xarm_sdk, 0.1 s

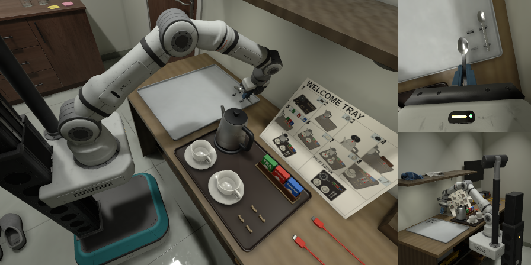R 726 28 99, 0 34 -94, 100 0 0, 8. Base. Camera 200 -547 682, 30 58 -76, 91 -40 6
arm.set_servo_cartesian([725.7, 28.3, 99.4, 179.7, -20.0, 90.3])
arm.set_gripper_position(60)
base.move(0.0, 0.0, 0.0)

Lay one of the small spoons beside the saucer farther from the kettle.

arm.set_servo_cartesian([707.1, -26.1, 126.1, 179.9, -19.5, 80.8])
arm.set_gripper_position(0)
base.move(0.2, 0.0, 0.0)
